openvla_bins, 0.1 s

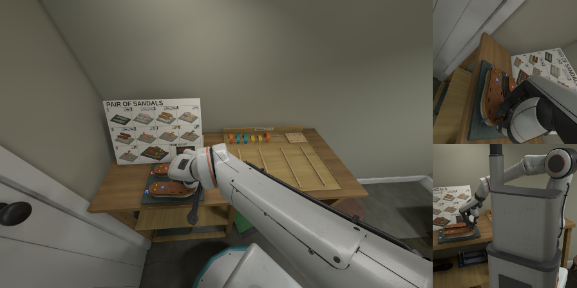R -90 148 561, 16 48 86, -90 -29 32, 0, tips 21 56 176, 34 78 178, 9 76 177, -14 60 82, -31 58 75. Base. Head 43 46. Camera 1386, 0 -69 -72

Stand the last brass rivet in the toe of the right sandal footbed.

128 129 129 128 128 128 0 128 128 128 128 128 128 128 128 128 128 128 128 128 128 128 128 128 128 128 128
